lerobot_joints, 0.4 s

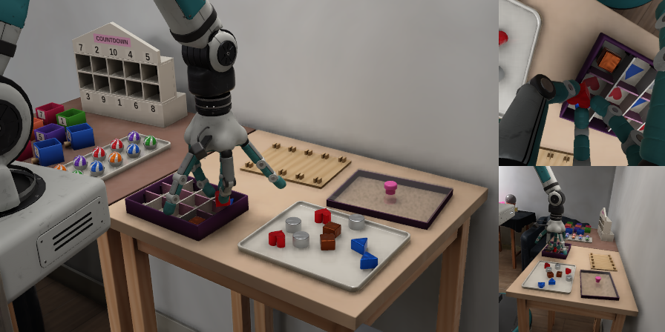R joints 15 21 128 -1 31 -65, 452 -105 66, 0 -1 -100, 63 78 -1, 21, tips 0 -17 147, 101 -33 138, 11 14 147, -12 16 147, -102 -33 138. Torso joints 661. Camera -480 -670 613, 80 43 -42, 46 -89 -4
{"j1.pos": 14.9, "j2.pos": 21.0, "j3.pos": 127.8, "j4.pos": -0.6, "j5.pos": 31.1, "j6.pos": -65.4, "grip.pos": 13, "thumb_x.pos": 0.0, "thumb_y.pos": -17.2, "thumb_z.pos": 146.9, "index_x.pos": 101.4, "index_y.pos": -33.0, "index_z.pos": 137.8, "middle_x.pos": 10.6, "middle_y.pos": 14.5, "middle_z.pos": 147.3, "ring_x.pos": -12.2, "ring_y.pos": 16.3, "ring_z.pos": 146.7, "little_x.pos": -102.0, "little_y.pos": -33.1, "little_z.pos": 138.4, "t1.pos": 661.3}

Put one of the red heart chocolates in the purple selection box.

{"j1.pos": 12.5, "j2.pos": 23.4, "j3.pos": 127.8, "j4.pos": 0.2, "j5.pos": 28.7, "j6.pos": -59.1, "grip.pos": 4, "thumb_x.pos": 0.0, "thumb_y.pos": -13.6, "thumb_z.pos": 145.4, "index_x.pos": 101.5, "index_y.pos": -32.9, "index_z.pos": 137.7, "middle_x.pos": 8.3, "middle_y.pos": 11.5, "middle_z.pos": 146.2, "ring_x.pos": -10.2, "ring_y.pos": 14.3, "ring_z.pos": 145.2, "little_x.pos": -106.4, "little_y.pos": -34.4, "little_z.pos": 134.5, "t1.pos": 661.3}
